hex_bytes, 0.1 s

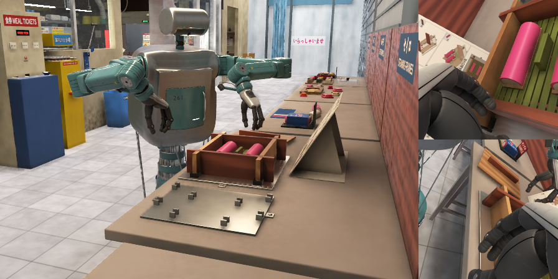R -177 310 1365, 0 100 0, 73 0 68, 24, tips 15 27 124, 21 66 125, 4 66 125. L 163 335 1553, 0 100 1, -56 0 83, 38, tips 15 -21 124, 21 -73 125, 4 -75 125. Base. Camera 456, 0 25 97, 100 0 0

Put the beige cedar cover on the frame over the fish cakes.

800800800800800800C0580080080080080080080080080075587080080C7FD8EBAB3800800800800800800800800800800800800
